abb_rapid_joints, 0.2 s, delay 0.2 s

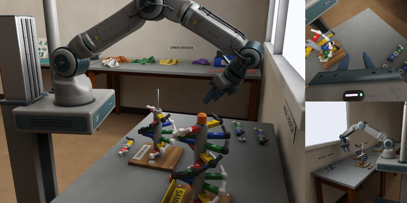R joints 11 54 -2 68 21 93 27, 591 -31 985, -46 44 -77, 70 72 0, 43. Torso joints 564. Base. Camera 489 -999 1253, -11 95 -28, 99 11 -1
MoveAbsJ [10.7,53.7,-1.6,68.1,21.1,93.4,26.7], vmax, fine, tool0;
g_MoveTo 42.6;
Set_torso [563.5];
Set_base [0.0,0.0,0.0];

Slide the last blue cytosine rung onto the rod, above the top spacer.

MoveAbsJ [9.4,60.4,-1.9,62.0,36.7,81.0,49.0], vmax, fine, tool0;
